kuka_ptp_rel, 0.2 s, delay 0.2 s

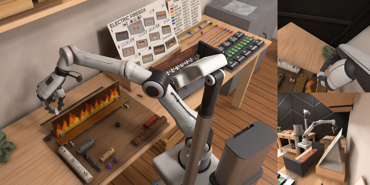R joints -37 33 55 7 84 -84, 545 519 245, 1 0 -100, -3 100 0, 5, tips 22 47 177, 23 83 179, 10 64 89, -14 61 79, -31 59 72. Torso joints 411. Base. Camera -438 666 1199, 61 -40 -68, -54 -84 0

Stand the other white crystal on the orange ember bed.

PTP_REL {A1 3.37, A2 -6.70, A3 9.23, A4 1.53, A5 -3.61, A6 1.36}
GRIP(0.0)
